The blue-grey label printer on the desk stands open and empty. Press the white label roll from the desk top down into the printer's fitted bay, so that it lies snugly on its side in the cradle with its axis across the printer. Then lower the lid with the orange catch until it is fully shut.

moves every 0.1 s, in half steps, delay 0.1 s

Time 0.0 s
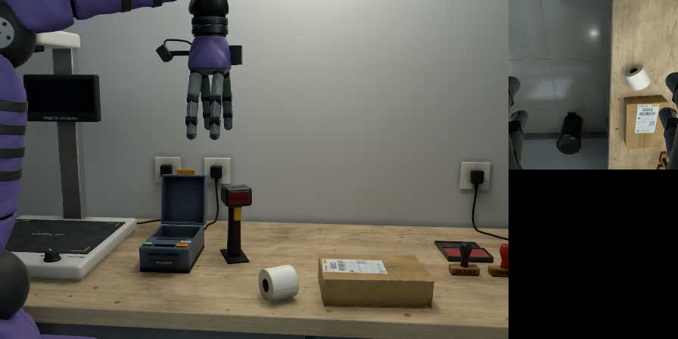C511 R485526467500600500509500600126t518426647i518574647m482574647r482426647e413490435

hold
R504512509501506497500t500506500i500494500m500494500r500506500
R513532523498514492500t500512500i500489500m500489500r500511500
R522554536496524487500t500511500i500489500m500489500r500511500
R529572551496532482500t500509499i500490499m500490499r500511499
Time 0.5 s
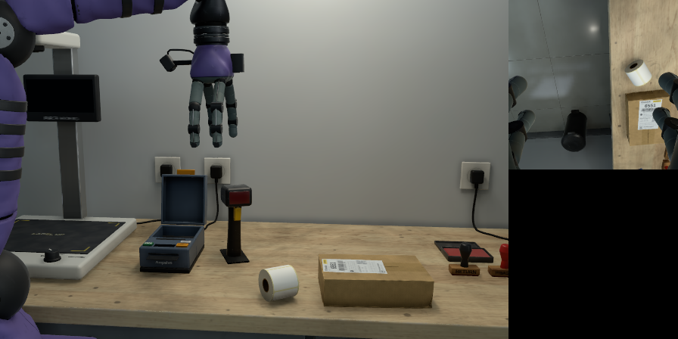C511 R487531470504600499517500599114t518435647i518565647m482565647r482435647e413490436

R532580558496536482500t500506500i500489500m500489500r500511500
R534584561495536480500t500505500i500489500m500489500r500511500
R536584561492536479500t500506500i500495500m500495500r500505500
R534584561491538480500t500507500i500496500m500496500r500504500
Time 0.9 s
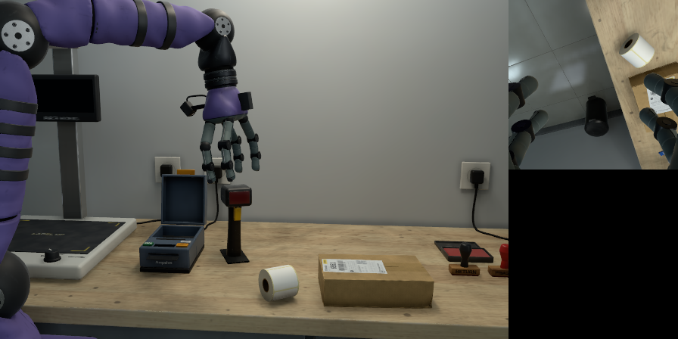C511 R495549483517598491543501590093t518443647i518552647m482552647r482448647e416491439

R536586561491538480500t500499500
R536588561489538481500t500504501i500486500m500486500r500514500
R535586559488538484500t500500499i500499500m500499500r500501500
R536586561486538485500t500504500i500497500m500497500r500503500
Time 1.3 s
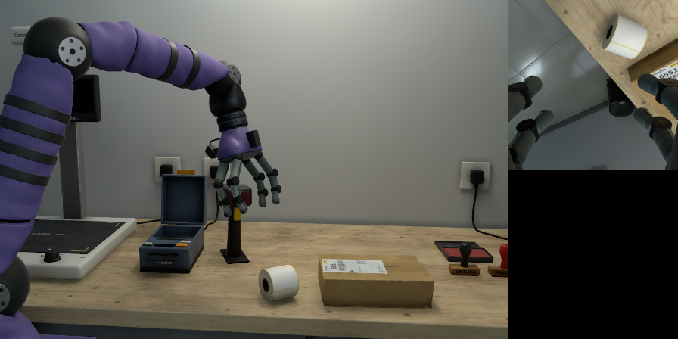C511 R503568495525594476568501574082t518448647i518545647m482545647r482455647e429495449

R535584559486536485500i500505500m500505500r500494500
R533582555485534487500t500502500
R525568539486530489500
R517552521489524492500
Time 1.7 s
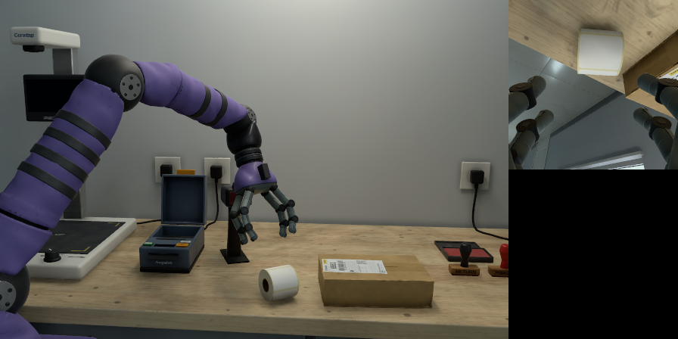C511 R511587507524588458585501552082t518450647i518548647m482548647r482451647e444508469

R508530507495516494500
hold
hold
R499498498
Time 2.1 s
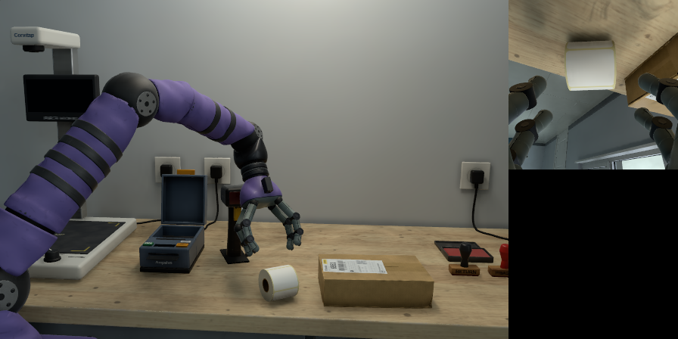C511 R513592509523585452590500543082t518451647i518549647m482549647r482451647e448515476

hold
R501504497t500504500i500497500m500497500r500502500
R502522490500498500500t500506500i500496500m500496500r500504500
R504542485i500496500m500496500
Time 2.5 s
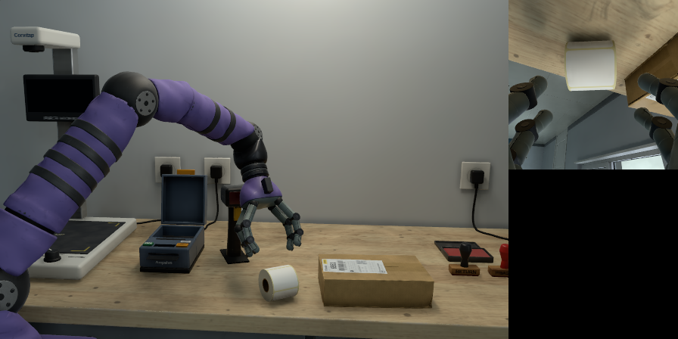C511 R513593508524585453590499544079t518453647i518548647m482548647r482451647e448515476

R505546487500498500500i500496500m500496500r500504500
R506540488t500502500i500496500m500496500r500504500
R504532489t500504500i500495500m500495500r500504500
R503524492t500504500i500495500m500495500r500505500
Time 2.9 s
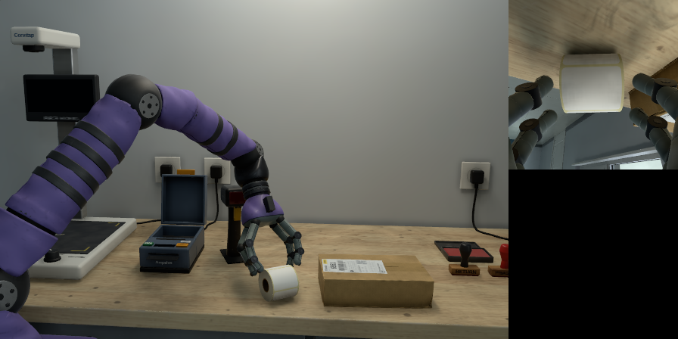C511 R514602505524585453589500545071t518457647i518544647m482544647r482455647e450516476

R501514497t500505500i500495500m500495500r500505500
Rt500505500i500495500m500495500r500505500
Rt500505500i500495500m500495500r500505500
Rt500501500i500495500m500495500r500505500
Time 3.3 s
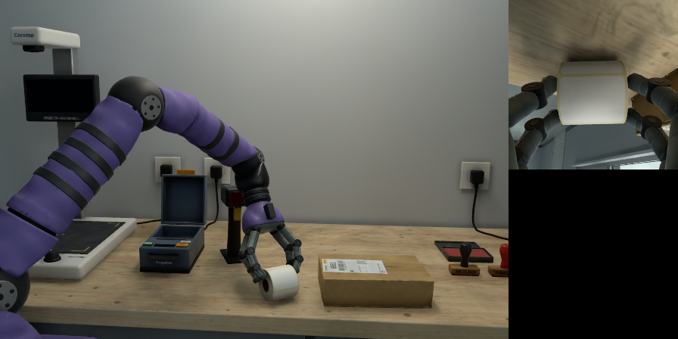C511 R514605505524585453589500545059t518463647i518537647m482537647r482461647e451517476

Rt500499500i500500499m500500499r500505500
Rt500505499i500494499m500494499r500506499
Rt500513498i500483497m500483497r500516497
Rt500519496i500473493m500473493r500526493
Rt500520495i500471492m500471492r500528492
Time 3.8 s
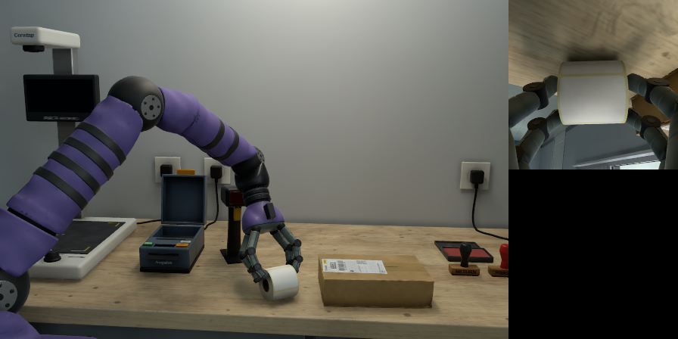C511 R514605505524585453589500545055t518464646i518535647m482535647r482464647e451517476

Rr500528492
R496494500503500501500
R483476506510502502500
R463456515518506505500
R436446524525508506500
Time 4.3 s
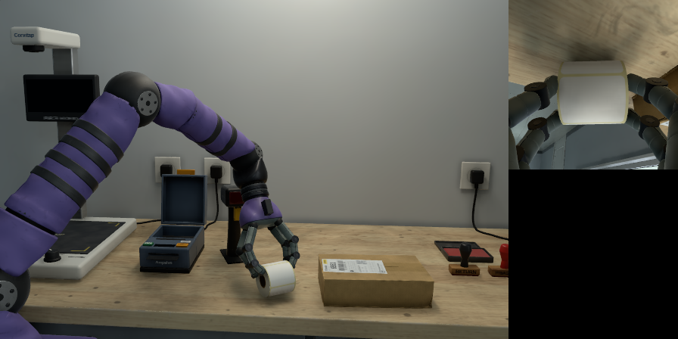C511 R512602506522588457590498544054t518465646i518535646m482535646r482465646e450515475

R415446532527510505500
R405448537527512505500
R405450543525512506500
R408452548524514504500
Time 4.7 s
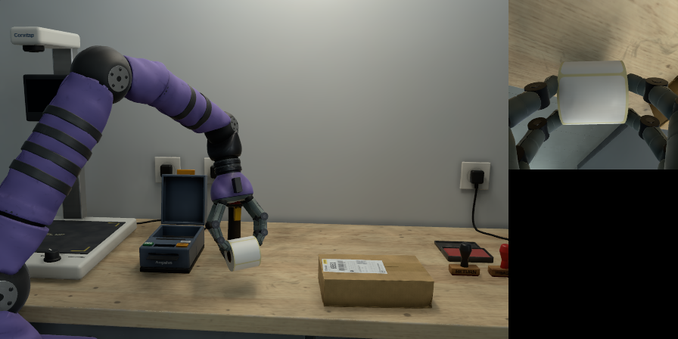C511 R493591514517595474593493535054t518465646i518535646m482535646r482465646e439505466

R410456554522516505500
R415460563523518507500
R418464570523520507500
R425474580523522507500
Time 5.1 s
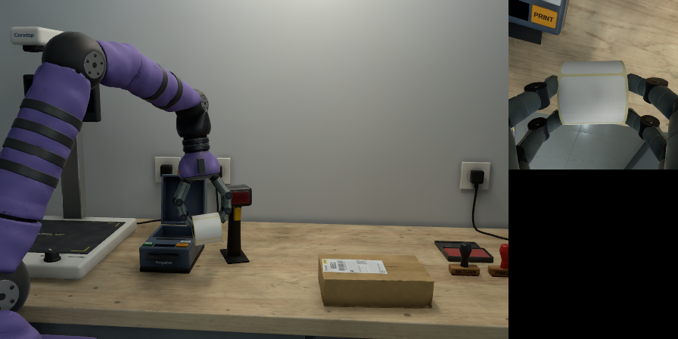C511 R474582528511599490597491522054t518465646i518535646m482535646r482465646e430499462

R434484589523522507500
R445494597521520508500
R453502600520518508500
R464508597520518508500
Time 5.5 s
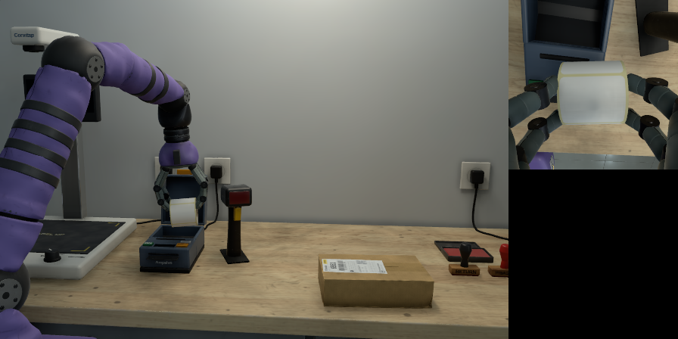C511 R460579549506600505600494504054t518465646i518535646m482535646r482465646e428501467

R475512587521518508500
R485514562518516505500
R493514537515512504500
R499508516
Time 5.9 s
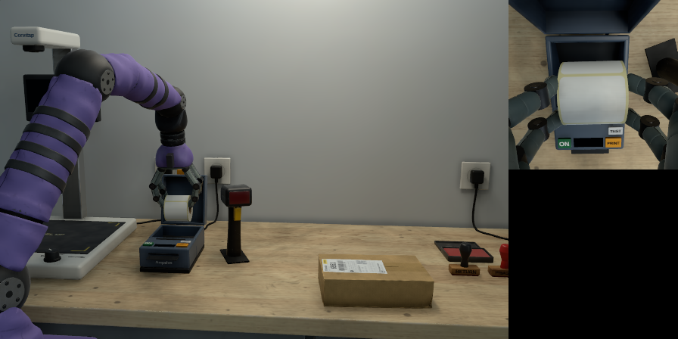C511 R455582566503598518600499491054t518465646i518535646m482535646r482465646e429506476

R501502502503502501500
hold
hold
hold
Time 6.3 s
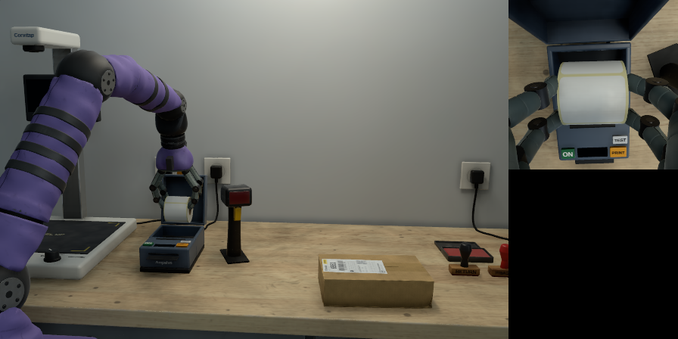C511 R455583567502598520599500489054t518465646i518535646m482535646r482465646e430506476

R500502500
R496522497500498500500
R492546493500496500500
R493560495
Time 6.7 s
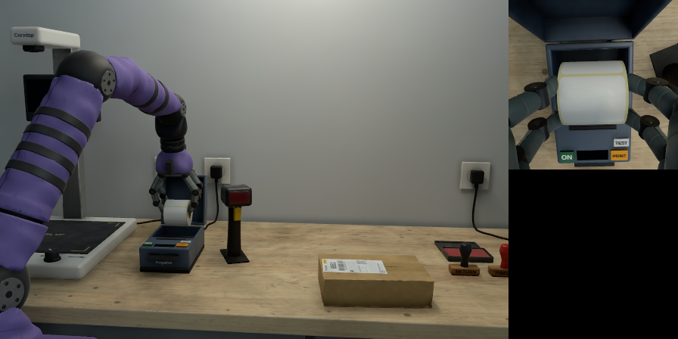C511 R454587567502598520600500490054t518465646i518535646m482535646r482465646e430506477

R496562497
R499552498
R499536498
R500526500
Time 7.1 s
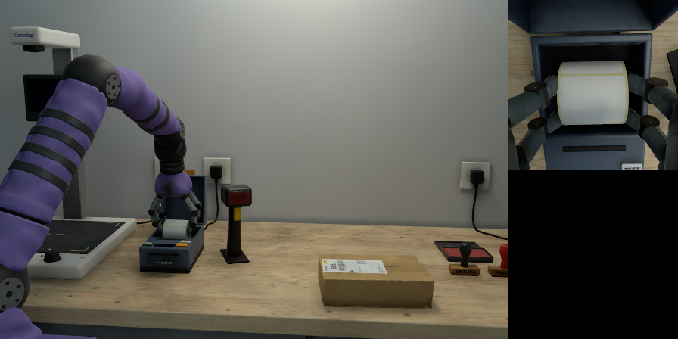C511 R453599566502598520600500491054t518465646i518535646m482535646r482465646e431508479

R500520500
R499512498
hold
hold
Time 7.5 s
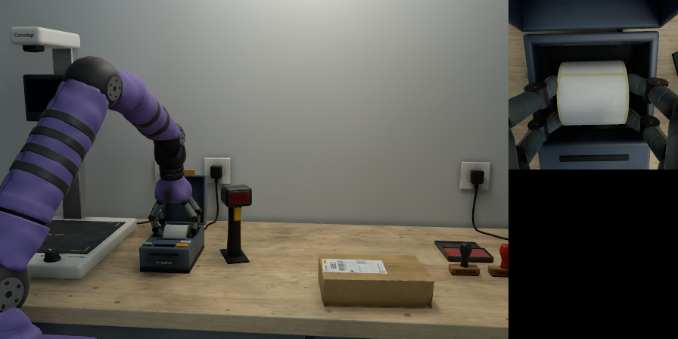C511 R453602566502598521600500491054t518465646i518535646m482535646r482465646e432508479

Rt500510498i500485497m500486497r500514497
Rt500500501i500499500m500499500r500501500
Rt500499500i500501500m500501500r500499500
Rt500499500i500501500m500501500r500499500
Rt500498499i500502500m500502500r500498500
Rt500498500i500502500m500502500r500498500
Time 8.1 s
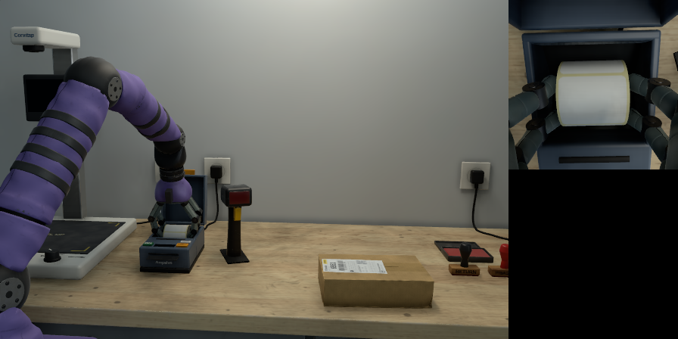C511 R453603566502598521600500491059t519463646i518537646m482537646r482463646e432509480

Rt500495500i500505500m500506500r500495500
Rt500496500m500506500
Ri500503500m500507500r500494500
Rm500508500r500493500
R500490500m500509500
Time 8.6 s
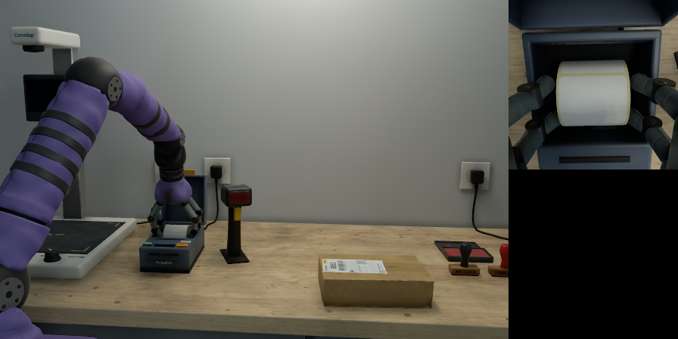C511 R453603566502598520600500491068t519458646i518542646m482538646r482462646e432509480

R500472500r500492500
R500458500m500508500
R500452500m500500501r500500501
R500460500m500497500r500503500
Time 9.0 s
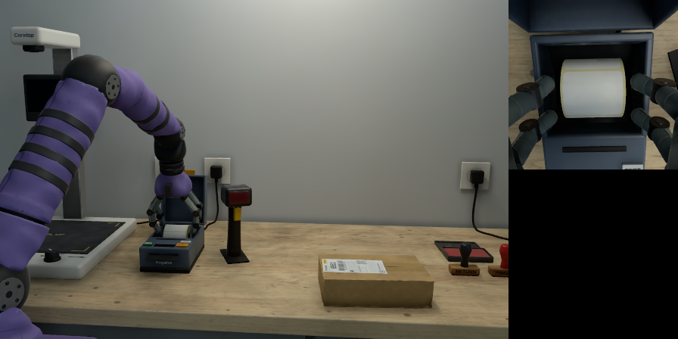C511 R453598566502598520600500491068t519458646i518542646m482546646r482455646e431507478

R500482500m500495500
hold
Rr500501500
hold
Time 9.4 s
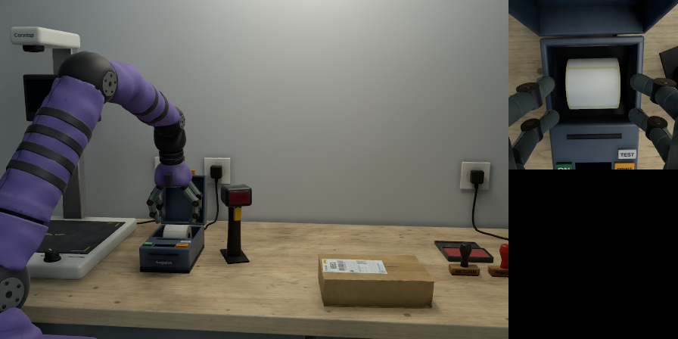C511 R453592566502598521600500491068t519458646i518542646m482542647r482458646e430507477

R499484503504500498500t500506500i500494500m500495500r500506500
R500454509508500498500t500511500i500489500m500489500r500511500
R500426522513500498500t500512500i500488500m500488500r500512500
R503406539515500499500t500512500i500488500m500488500r500512500
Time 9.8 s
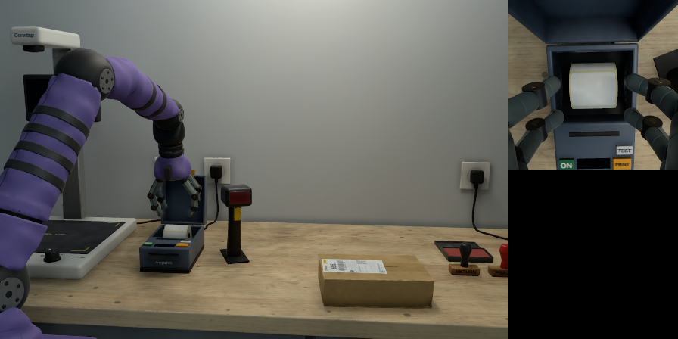C511 R454585568503597525600500491054t519465646i518535646m482536647r482465646e429505476

R504402556518500500500t500511500i500488500m500488500r500512500
R506408573520500499500t500511500i500488500m500488500r500512500
R506428590519502498500t500511500i500489500m500488500r500512500
R505454604519502498500t500504499i500494498m500494498r500506498
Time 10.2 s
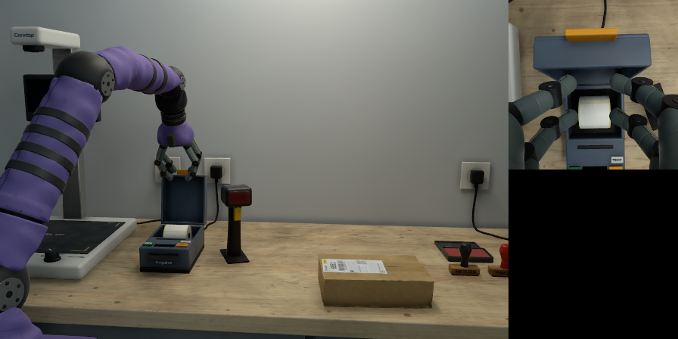C511 R455565582504593538600500491026t519480646i518521647m482522647r482479647e429506477

R506486601517500499500t500501500i500499500m500498500r500501500
R508518587514500498500t500501500i500499500m500499500r500501500
R506538564513500498500t500508498i500490497m500489497r500511497
R503546539t500501500i500499500m500499500r500501500
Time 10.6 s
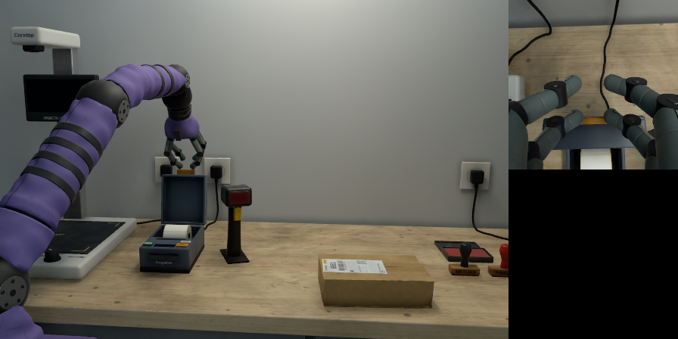C511 R457564603505588548600500490018t519483646i518517646m482517646r482483646e431519492

R501536517t500501499i500497499m500497499r500503499
R500516504502498499500t500506498i500491497m500491497r500508497
R498502501t500500501i500499500m500499500r500501500
Rt500503499i500495498m500494498r500506498
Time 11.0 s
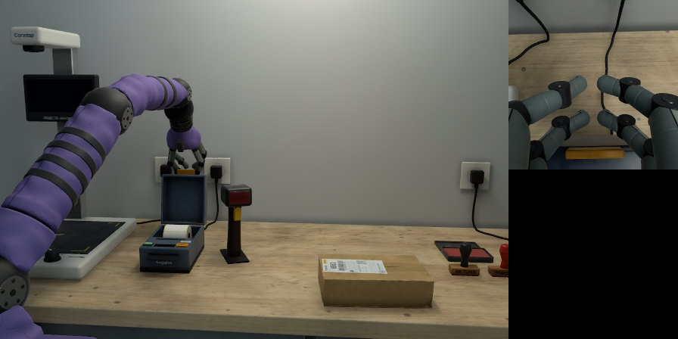C511 R457570607505587550600500491004t519489644i518509644m482509644r482491644e432522495

Rt500495502i500507503m500507503r500493503
hold
R499498498
Rt500499501
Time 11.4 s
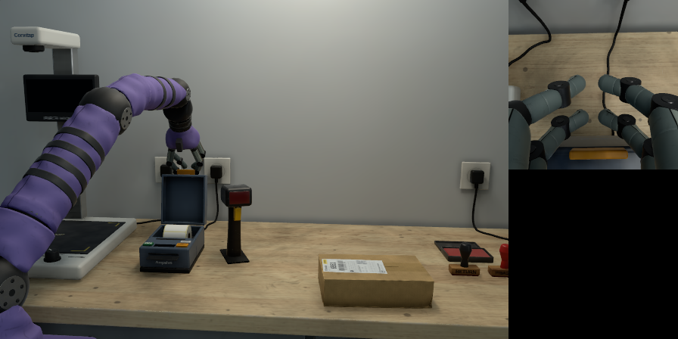C511 R456570607505587550600500491012t519485646i518514646m482513646r482486646e432522496

hold
hold
R500492478
R497484457
